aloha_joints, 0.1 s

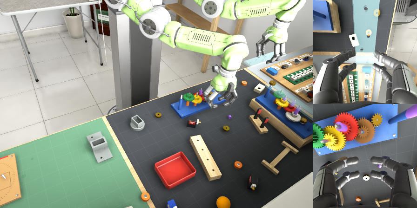R joints -32 11 40 44 36 -115 -8, 506 59 59, 3 -2 -100, 21 98 -2, 24, tips 19 -20 131, 18 20 131, -18 20 131, -18 -20 130. L joints 30 -16 64 65 60 -147 29, 427 397 148, 0 0 -100, -100 1 0, 38, tips 19 26 146, 18 -27 146, -18 -27 146, -18 26 145. Torso joints 731. Base. Camera 952 -526 688, -61 39 -69, 50 87 6
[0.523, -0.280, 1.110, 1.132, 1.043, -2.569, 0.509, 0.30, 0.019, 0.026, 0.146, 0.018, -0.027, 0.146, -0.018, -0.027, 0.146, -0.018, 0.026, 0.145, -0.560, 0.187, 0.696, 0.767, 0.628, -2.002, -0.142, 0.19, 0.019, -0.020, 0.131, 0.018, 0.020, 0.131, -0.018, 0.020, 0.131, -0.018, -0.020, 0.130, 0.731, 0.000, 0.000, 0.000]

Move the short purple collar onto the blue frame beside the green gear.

[0.524, -0.281, 1.112, 1.131, 1.046, -2.571, 0.510, 0.18, 0.019, 0.004, 0.138, 0.018, 0.007, 0.131, -0.018, 0.008, 0.131, -0.018, -0.007, 0.132, -0.582, 0.461, 0.501, 0.545, 0.571, -1.824, 0.055, 0.19, 0.019, -0.021, 0.131, 0.018, 0.020, 0.131, -0.018, 0.020, 0.131, -0.018, -0.021, 0.130, 0.731, 0.000, 0.000, 0.000]
